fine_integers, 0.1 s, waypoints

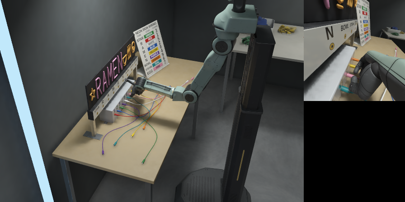R 649 -263 903, 44 -9 -89, -24 -97 -3, 1, tips 22 42 129, 24 71 131, 8 53 90, -13 48 80. Base. Camera 230 1709 2305, 11 -80 -59, -99 -14 0
64876,-26270,90343,30032,-3774,7186,95,2239,4181,12883,2416,7112,13090,797,5261,8983,-1322,4824,7960,0,0,0

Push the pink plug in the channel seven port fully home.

65161,-26406,89843,30084,-3825,7163,108,2248,4135,12917,2413,7104,13103,794,5265,9001,-1325,4837,7905,11,0,5
